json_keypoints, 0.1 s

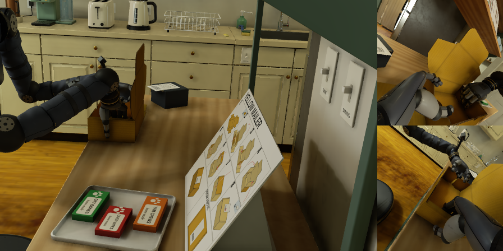R 506 -51 892, 0 -4 -100, 2 100 -4, 15, tips 15 31 123, 20 61 124, 3 60 123, -12 61 120, -27 65 108. L 509 168 933, -1 -97 -23, -99 3 -12, 59, tips 25 -14 125, 24 -86 126, 11 -90 125, -10 -41 64, -21 -39 59. Base. Camera 752 -1356 1425, 1 94 -35, 100 1 5
{"right": {"points": [506.4, -45.9, 1011.6, 505.5, -68.5, 892.5, 506.3, -33.9, 891.0], "thumb": [15.0, 31.0, 123.0], "index": [20.1, 61.1, 124.4], "middle": [3.2, 60.1, 123.5], "ring": [-12.2, 61.2, 120.2], "little": [-27.2, 64.5, 108.3]}, "left": {"points": [509.2, 284.4, 960.2, 469.3, 168.8, 928.4, 547.9, 166.2, 937.8], "thumb": [24.9, -13.7, 125.0], "index": [23.7, -86.2, 125.7], "middle": [10.6, -89.6, 124.7], "ring": [-9.5, -40.9, 64.4], "little": [-20.9, -39.1, 58.8]}, "base": [0.0, 0.0, 0.000]}

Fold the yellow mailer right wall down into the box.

{"right": {"points": [508.1, -45.6, 1011.3, 507.1, -67.7, 892.2, 507.9, -34.4, 890.7], "thumb": [15.1, 30.8, 123.1], "index": [20.2, 60.8, 124.4], "middle": [3.2, 57.1, 121.5], "ring": [-12.1, 61.1, 120.2], "little": [-27.2, 64.6, 108.3]}, "left": {"points": [509.8, 283.3, 949.3, 466.8, 168.0, 917.9, 549.8, 165.0, 926.1], "thumb": [15.6, -7.8, 124.9], "index": [23.6, -85.9, 125.7], "middle": [5.9, -86.4, 125.0], "little": [-20.7, -39.1, 58.9]}}
